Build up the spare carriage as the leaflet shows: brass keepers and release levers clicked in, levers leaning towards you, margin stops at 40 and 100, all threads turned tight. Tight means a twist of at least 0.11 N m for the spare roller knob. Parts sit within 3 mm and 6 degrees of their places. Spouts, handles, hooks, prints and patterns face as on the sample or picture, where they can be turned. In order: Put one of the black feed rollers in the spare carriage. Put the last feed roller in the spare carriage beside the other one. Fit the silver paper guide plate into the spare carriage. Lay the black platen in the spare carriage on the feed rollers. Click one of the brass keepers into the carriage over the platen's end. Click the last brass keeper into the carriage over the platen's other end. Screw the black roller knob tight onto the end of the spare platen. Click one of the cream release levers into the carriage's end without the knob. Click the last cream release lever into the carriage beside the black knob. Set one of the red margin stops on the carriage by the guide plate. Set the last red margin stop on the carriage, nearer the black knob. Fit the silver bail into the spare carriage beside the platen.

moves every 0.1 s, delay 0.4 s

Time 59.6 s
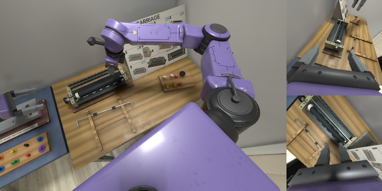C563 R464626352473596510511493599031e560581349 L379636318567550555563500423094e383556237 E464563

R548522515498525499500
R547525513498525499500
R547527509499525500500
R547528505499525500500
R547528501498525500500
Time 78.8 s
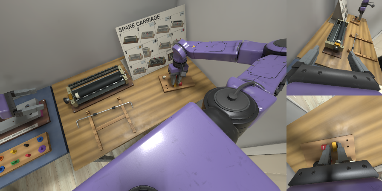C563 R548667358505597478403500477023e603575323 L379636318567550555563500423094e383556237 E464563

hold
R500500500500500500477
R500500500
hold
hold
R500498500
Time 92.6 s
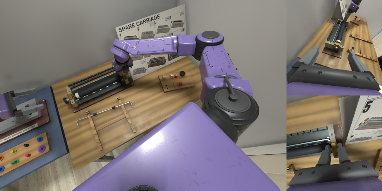C563 R471653368489598519587500549026e559587348 L379636318567550555563500423094e383556237 E464563

R562494518507508503500
R562504519508508504500
R561512520509509504500
R558521521509508503500
R555528523509509503500
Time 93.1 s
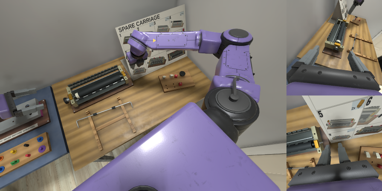C563 R491644373487596525590500545026e577582343 L379636318567550555563500423094e383556237 E464563

R549535525509508503500
R544540525509508503500
R535542525508507502500
R525539524506505501500
R512531520504503501500
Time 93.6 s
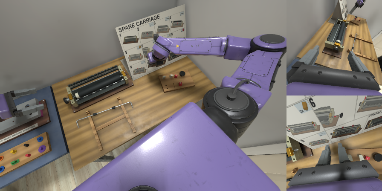C563 R515651382486591539594500533026e596578331 L379636318567550555563500423094e383556237 E464563

R502521517
R495510514
R492503515
R491500515
R490499517
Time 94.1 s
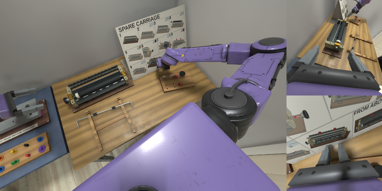C563 R527667392487587548597500525026e598579328 L379636318567550555563500423094e383556237 E464563

R490500517
R491501516
R494501512
hold
hold
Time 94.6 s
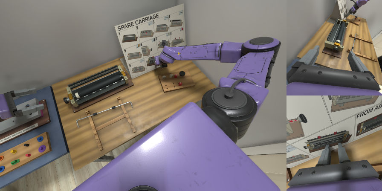C563 R524668399487586549597500525026e594581332 L379636318567550555563500423094e383556237 E464563

hold
hold
R502496496
R505488492499501500524
R510476485499506500500
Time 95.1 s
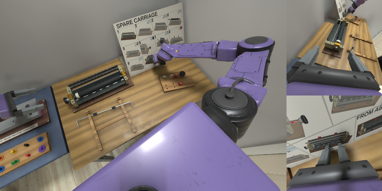C563 R522668402487586549597500525026e592582334 L379636318567550555563500423094e383556237 E464563

R516467480499511500500
R521463475499516499500
R525463474499520499500
R531469472498522499500
R537477472498523500500
R543489473498523500500e520486475
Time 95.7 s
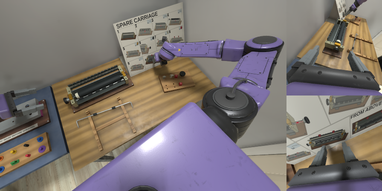C563 R525662398489587549598501520050e596579330 L379636318567550555563500423094e383556237 E464563

R547499475498524500500e517486476 Le500500501
R549508478498524500500
R550513482498523500500
R549515487498520500500
R545516489498517500500
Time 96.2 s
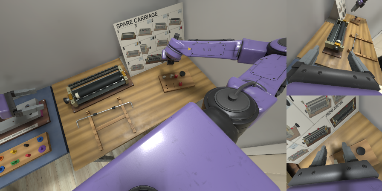C563 R538650387504588548600500490050e605574321 L379636318567550555563500423094e383556237 E464563

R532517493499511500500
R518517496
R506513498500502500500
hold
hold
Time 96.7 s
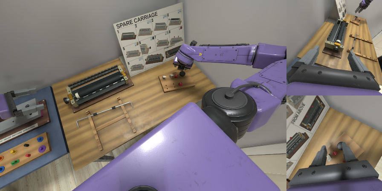C563 R558654379518589542592500461050e610569313 L379636318567550555563500423094e383556237 E464563

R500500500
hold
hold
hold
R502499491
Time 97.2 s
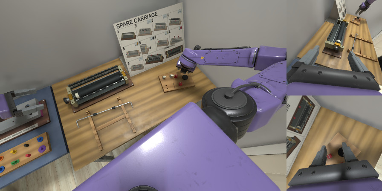C563 R562659378520589541590500456050e610569312 L379636318567550555563500423094e383556237 E464563

R505499481
R508499475
R509500477e506490485
R506500485e503492491
hold
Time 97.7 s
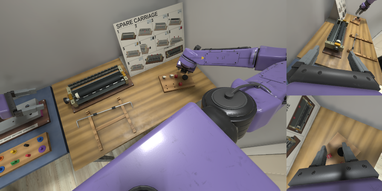C563 R563659377520589541590500456050e610569312 L379636318567550555563500423094e383556237 E464563

R501500498
hold
hold
hold
R500500500
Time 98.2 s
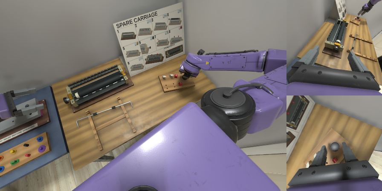C563 R565658370520589541590500456050e613565307 L379636318567550555563500423094e383556237 E464563

hold
hold
R501506502
R502512504
R502520504
R502524504
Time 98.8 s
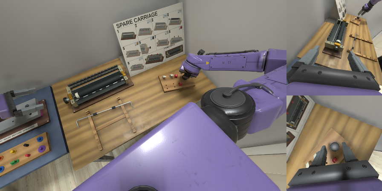C563 R565659370520589541590500456050e613565306 L379636318567550555563500423094e383556237 E464563

R501523503
R501518501
hold
hold
R500501500
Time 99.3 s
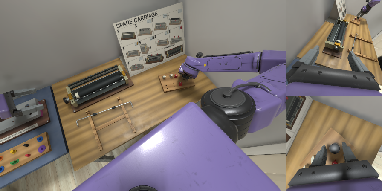C563 R566665371520589541590500456050e612567309 L379636318567550555563500423094e383556237 E464563

hold
R500500500500500500460
R500500500500500500460
R500500500500500500464
hold
R500496500
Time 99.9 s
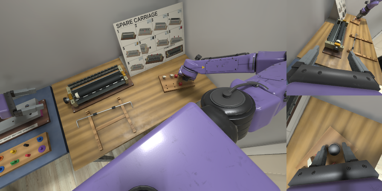C563 R566669372520589541590500456050e610569312 L379636318567550555563500423094e383556237 E464563

R500489500
R500483500
R500481500
R500484499
hold
hold
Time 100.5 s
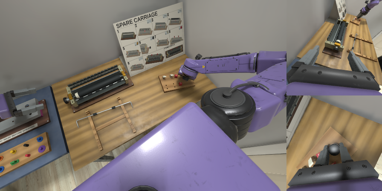C563 R566667372520589541590500456035e611568311 L379636318567550555563500423094e383556237 E464563

hold
hold
R497492506499500501500 L499495506498501502500
R494485513497500502500 L497490512496502504462
R488477522492501507500 L497484520491503509500
R483473527488502511500 L498483524488504513500
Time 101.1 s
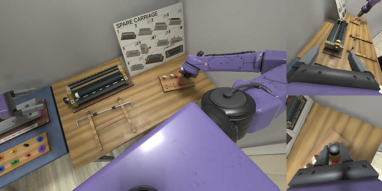C563 R566662372520589541590500456035e612567308 L379636318567550555563500423094e383556237 E464563

R477470528485503515500 L502482527485505516500
R474468526483503517500 L507484527484506517500
R469468521483503519500 L515489524484506517500
R464468516484503519500 L522495520484505517500
R458471509485503520500 L527504514484505517500
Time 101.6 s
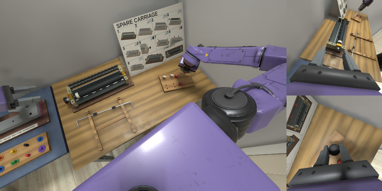C563 R563656377515593534589502455035e612568309 L378632323564559548561498421056e387553242 E464563

R454475503485503520500 L530512508485505518500
R450482498485503520500 L528520501485506518500
R448489495486503520500 L525526496485506518500
R447498492487502521500 L518531491485506518500
R447505491487503521500 L512534489486506518500
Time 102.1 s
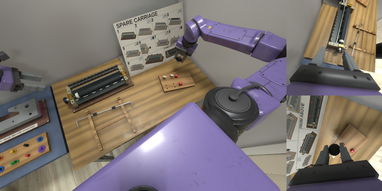C563 R550643386491599511585513449035e608571317 L384628333550582527555494417056e400547255 E464563

R448512491487503521500 L506535487486505518500
R450516491488503522500 L502535486488505516500
R452519491489503522500 L500531488491503512500e511512510
R453521491490503522500 L500524492495502507500e501510505
R454522491490504522500 L499515495
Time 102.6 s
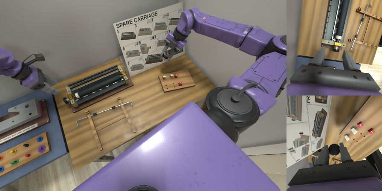C563 R528639384463592492577526442035e602574325 L394638331528596504550489414056e415546265 E464563

R455523491491504523500e482521513
R456524492491504523500e481525512
R458525493492504523500e479527512
R458525493493504523500e476529511
R459525492494503521500
